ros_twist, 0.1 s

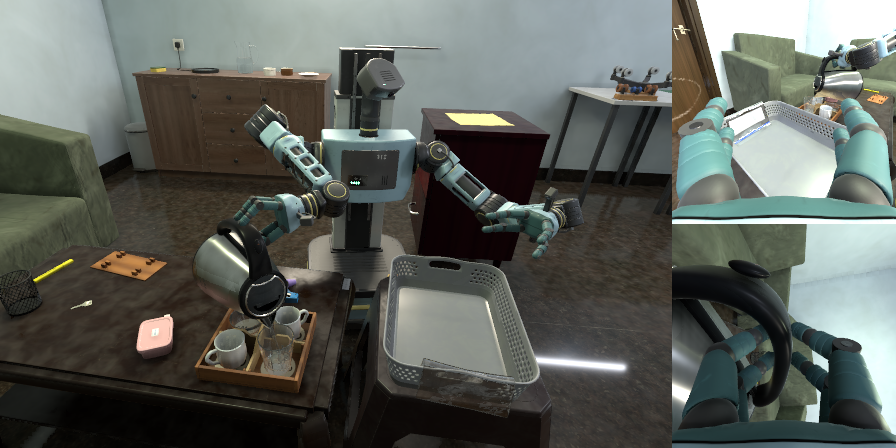R 606 -351 745, 43 -90 -7, -10 -12 99, 13, tips 19 -16 130, 19 13 130, -19 13 130, -19 -16 131. L 603 255 707, 46 -89 0, -89 -46 0, 112, tips 19 66 131, 19 -66 131, -19 -66 131, -19 66 131. Base. Camera 1295 -216 1117, -88 8 -47, 8 100 2

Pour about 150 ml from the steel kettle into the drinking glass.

right_twist: {linear: {x: 0.016, y: 0.015, z: 0.010}, angular: {x: -0.03, y: 0.08, z: 0.00}}
right_gripper: {position: 0.000}
right_thumb: {thumb_x: 0.000, thumb_y: 0.000, thumb_z: 0.000}
right_index: {index_x: 0.000, index_y: 0.000, index_z: 0.000}
right_middle: {middle_x: 0.000, middle_y: 0.000, middle_z: 0.000}
right_ring: {ring_x: 0.000, ring_y: 0.000, ring_z: 0.000}
left_twist: {linear: {x: 0.000, y: 0.000, z: 0.000}, angular: {x: 0.00, y: 0.00, z: 0.00}}
left_gripper: {position: 0.112}
left_thumb: {thumb_x: 0.000, thumb_y: 0.000, thumb_z: 0.000}
left_index: {index_x: 0.000, index_y: 0.000, index_z: 0.000}
left_middle: {middle_x: 0.000, middle_y: 0.000, middle_z: 0.000}
left_ring: {ring_x: 0.000, ring_y: 0.000, ring_z: 0.000}
cmd_vel: {linear: {x: 0.000, y: 0.000}, angular: {z: 0.00}}
